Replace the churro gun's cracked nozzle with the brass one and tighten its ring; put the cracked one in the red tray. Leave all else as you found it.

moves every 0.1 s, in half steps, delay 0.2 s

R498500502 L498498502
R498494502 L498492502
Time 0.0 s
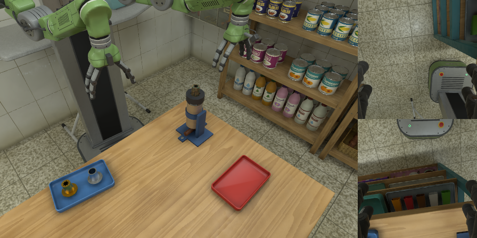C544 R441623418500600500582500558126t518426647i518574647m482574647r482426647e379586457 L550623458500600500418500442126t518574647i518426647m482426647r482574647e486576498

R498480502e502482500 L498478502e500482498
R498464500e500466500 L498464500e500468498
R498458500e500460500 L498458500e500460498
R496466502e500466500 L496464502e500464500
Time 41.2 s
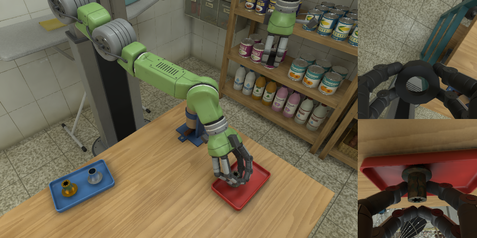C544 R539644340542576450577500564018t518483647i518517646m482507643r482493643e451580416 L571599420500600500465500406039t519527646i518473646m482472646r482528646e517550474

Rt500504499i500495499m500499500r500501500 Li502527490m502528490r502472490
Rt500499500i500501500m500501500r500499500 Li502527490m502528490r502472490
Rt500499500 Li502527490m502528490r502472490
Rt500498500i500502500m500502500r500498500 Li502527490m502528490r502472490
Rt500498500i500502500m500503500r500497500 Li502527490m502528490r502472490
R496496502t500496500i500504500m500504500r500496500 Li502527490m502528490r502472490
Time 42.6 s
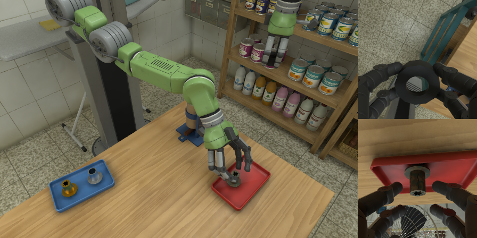C544 R536641343541577451577500564039t518473647i518528647m482525646r482475646e446585420 L571599420500600500465500406039t519527646i518473646m482472646r482528646e517550474

R390492492512520503500 Li502527490m502528490r502472490
R390494490512520503500 Li502527490m502528490r502472490
R390494490510520503500 Li502527490m502528490r502472490
R390492492510522503500e454516513 Li502527490m502528490r502472490
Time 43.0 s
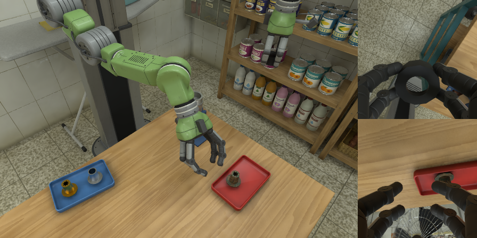C544 R514635344534581452584497554038t518473647i518527647m482526647r482474647e434590425 L571598420500600500465500406039t519527646i518473646m482472646r482528646e517550474

R388492494510522505500e459514512 Li502527490m502528490r502472490
R388494492510522505500 Li502527490m502528490r502472490
R390492490508522503500 Li502527490m502528490r502472490
R390494492508522503500 Li502527490m502528490r502472490
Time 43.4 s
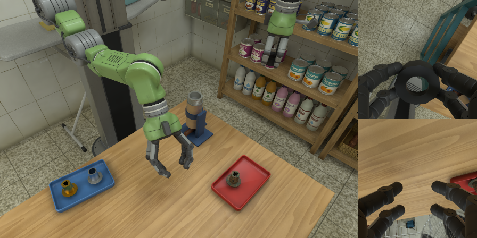C544 R491634343526585453591495541038t518473647i518527647m482526647r482474647e423593428 L571599420500600500465500406039t519527646i518473646m482472646r482528646e517550474

R390494492508522505500 Li502527490m502528490r502472490
R390494492508524505500 Li502527490m502528490r502472490
R390492492506524505500 Li502527490m502528490r502472490
R390494492506522505500 Li502527490m502528490r502472490
